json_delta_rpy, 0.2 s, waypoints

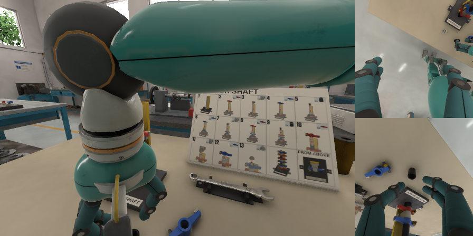R 359 102 74, 19 10 -98, -49 87 0, 36, tips 0 -27 146, 12 26 146, -12 26 147. L 271 381 344, 0 1 -100, 16 -99 -1, 126, tips 0 75 145, 12 -74 147, -12 -74 147. Base. Head 5 15. Camera 201 8 284, 96 8 -26, 9 -100 0

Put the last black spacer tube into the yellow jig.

{"right": {"position": {"x": 0.4, "y": -5.0, "z": -20.0}, "rotation": {"roll": -0.1, "pitch": 0.2, "yaw": 0.2}, "thumb": {"thumb_x": 0.0, "thumb_y": -0.7, "thumb_z": 0.1}, "index": {"index_x": 0.0, "index_y": -0.4, "index_z": -0.1}, "middle": {"middle_x": 0.0, "middle_y": -0.3, "middle_z": -0.1}}, "left": {"position": {"x": -0.7, "y": 0.1, "z": 0.7}}, "base": {"forward": -0.2, "left": -0.1, "turn_left": 0.0}}
